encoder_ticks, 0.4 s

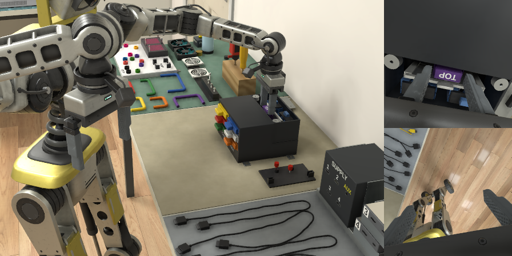R joints 11 116 16 118 -54 100 -131, 290 -349 413, 0 0 -100, -29 -96 0, 110. L joints 59 66 -63 82 -101 86 47, 457 435 130, 0 -1 -100, -55 83 -1, 52. Torso joints 473. Base. Camera 691 -1079 931, -26 82 -50, 95 31 1
2174,3362,2226,3395,1431,3183,562,110,2715,2795,1331,2981,894,3028,2584,52,473,0,0,2048

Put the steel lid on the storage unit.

2173,3363,2226,3395,1431,3183,562,110,2726,2881,1359,2973,915,3025,2488,45,473,0,0,2048
